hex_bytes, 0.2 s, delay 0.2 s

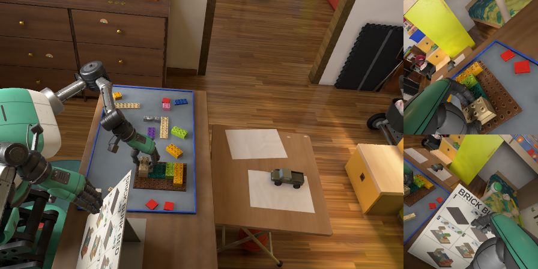R -240 789 504, 0 100 0, 100 0 3, 96, tips 15 -12 123, 21 106 124, 4 106 125, -13 107 122, -28 104 102. L -98 990 806, 0 100 0, -100 0 1, 29, tips 15 -24 124, 24 -68 125, 6 -68 125, -10 -43 56, -22 -41 51. Base. Camera 1821, 8 71 70, 99 -11 0

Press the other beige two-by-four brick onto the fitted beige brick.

8008008008008008000008008008008008008008008008008008008008008008007E08457627C97757FFA017FF8267FF8007EA7FF8007E47FF800800800800800800800800800
